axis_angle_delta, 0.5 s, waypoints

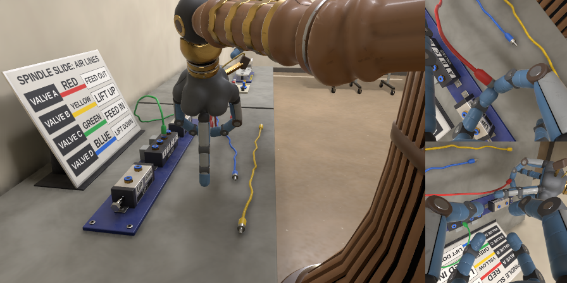R 479 -48 321, 10 64 -76, 70 50 51, 61, tips 0 -41 179, 40 0 179, 0 40 179, -40 0 179. L 480 167 146, 2 -44 -90, -100 -8 2, 0, tips 0 9 162, 129 0 171, 0 -9 162, -130 0 171. Base. Camera 359 855 414, 15 -91 -38, -99 -16 0

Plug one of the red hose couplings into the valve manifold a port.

right position: -0.2 10.3 0.1; rotation: 0.96 0.26 0.14 0.6; thumb: 0.0 -0.1 0.0; index: 0.0 0.0 0.0; middle: 0.0 0.0 0.0; ring: -0.1 0.0 0.0
left position: 0.0 -0.6 4.4; rotation: -0.98 -0.09 -0.17 20.4; thumb: 0.0 -1.6 -1.4; index: 0.3 0.0 -0.2; middle: 0.0 2.4 -2.3; ring: -0.2 0.0 -0.2
base: 0.0 0.0 0.0
